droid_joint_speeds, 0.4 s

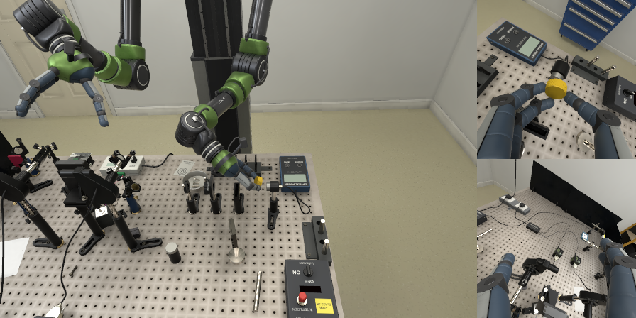R joints 10 24 118 44 -111 52, 670 -224 445, 86 8 -51, 35 -81 47, 126, tips 0 -75 146, 12 74 147, -12 74 147. L joints -26 20 72 -61 -82 -141, 584 159 145, -8 63 -77, 92 34 18, 19, tips 0 19 145, 12 -24 147, -12 -10 143. Torso joints 829. Camera 1166 188 751, -75 -9 -66, -6 100 -6

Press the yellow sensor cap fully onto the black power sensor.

[0.00, 0.00, 0.00, 0.00, 0.00, 0.00, 0.00, 0.000, 0.000, 0.000, 0.000, 0.000, 0.000, 0.000, 0.000, 0.000, -0.01, 0.15, -0.40, -0.02, -0.01, -0.10, 0.96, 0.000, 0.000, 0.000, 0.000, 0.004, -0.001, 0.000, -0.003, 0.001, 0.000]
